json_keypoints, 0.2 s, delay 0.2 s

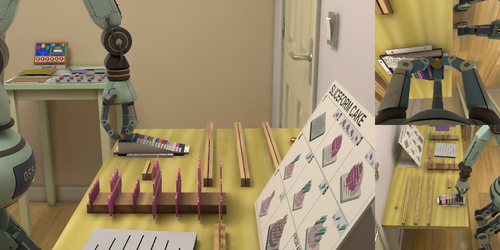R 295 74 59, 1 0 -100, -80 60 0, 17, tips 0 -17 146, 14 8 146, -14 9 146. Base. Camera 543 -1264 463, -5 96 -27, 100 5 -2
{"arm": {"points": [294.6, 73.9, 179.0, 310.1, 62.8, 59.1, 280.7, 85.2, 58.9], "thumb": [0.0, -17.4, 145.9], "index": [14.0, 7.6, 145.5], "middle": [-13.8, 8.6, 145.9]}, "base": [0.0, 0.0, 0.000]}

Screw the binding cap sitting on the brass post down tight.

{"arm": {"points": [294.6, 74.4, 179.2, 296.4, 63.0, 59.3, 294.4, 84.8, 59.2], "thumb": [0.0, -9.4, 141.9], "index": [3.0, 2.6, 140.6], "middle": [-3.9, 0.4, 139.9]}, "base": [-0.1, 0.1, 0.000]}
